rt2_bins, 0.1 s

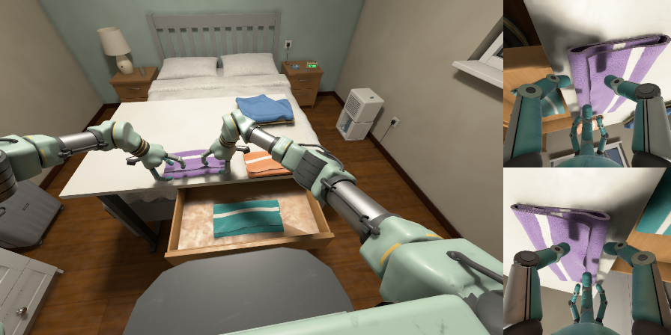R 639 61 876, 19 37 -91, -89 46 0, 59, tips 0 -38 147, 32 19 147, -33 19 147. L 635 227 876, 19 -37 -91, 89 46 0, 59, tips 0 38 146, 32 -19 146, -33 -19 147. Base. Head -8 48. Camera 105 -9 1434, 66 -9 -75, -14 -99 0

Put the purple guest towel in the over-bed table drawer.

0 128 127 125 128 128 128 149 128 128 128 128 128 128 128 128 128 128 128 125 128 128 128 149 128 128 128 128 128 128 128 128 128 128 128 128 128 128
